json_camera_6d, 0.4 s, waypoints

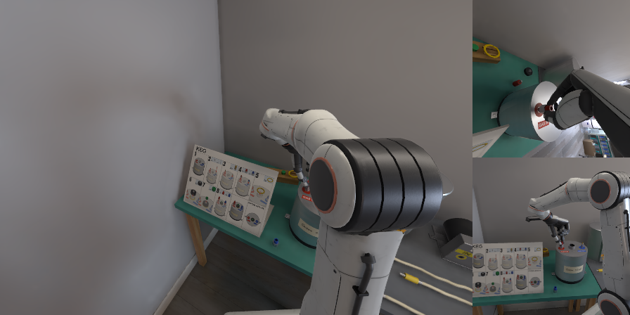R 284 94 740, 17 94 29, 92 -26 29, 2, tips 20 51 176, 23 84 178, 9 64 89, -15 61 79, -31 60 72. Base. Camera 787, 0 -79 -61
{"arm": {"position": [0.284, 0.094, 0.740], "rotation": [-0.352, -0.218, 0.910, 0.920, -0.260, 0.294], "gripper": 0.002, "thumb": [0.020, 0.051, 0.176], "index": [0.023, 0.084, 0.178], "middle": [0.009, 0.064, 0.089], "ring": [-0.015, 0.061, 0.079], "little": [-0.031, 0.060, 0.072]}, "base": [0.000, 0.000, 0.000]}

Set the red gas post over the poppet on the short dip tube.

{"arm": {"position": [0.284, 0.094, 0.739], "rotation": [-0.353, -0.217, 0.910, 0.920, -0.258, 0.295], "gripper": 0.006, "thumb": [0.021, 0.048, 0.176], "index": [0.022, 0.087, 0.178], "middle": [0.009, 0.064, 0.090], "ring": [-0.015, 0.062, 0.079], "little": [-0.031, 0.060, 0.072]}, "base": [0.000, 0.000, 0.000]}
